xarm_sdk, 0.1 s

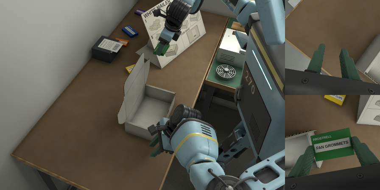R 367 -348 236, 24 -12 -96, -47 -88 0, 73. L 441 101 140, 47 1 -88, 3 -100 0, 30. Base. Camera 516 585 1015, -4 -65 -76, -100 6 1
right.set_servo_cartesian([367.0, -347.6, 235.7, -179.8, -15.5, -28.3])
right.set_gripper_position(563)
left.set_servo_cartesian([441.3, 100.8, 139.7, -179.9, -27.8, 1.4])
left.set_gripper_position(234)
base.move(0.0, 0.0, 0.0)

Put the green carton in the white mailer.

right.set_servo_cartesian([363.9, -288.0, 212.6, -179.9, -14.9, -25.9])
right.set_gripper_position(519)
left.set_servo_cartesian([441.8, 100.7, 139.4, -179.9, -27.8, 1.4])
base.move(0.1, -0.1, 0.0)
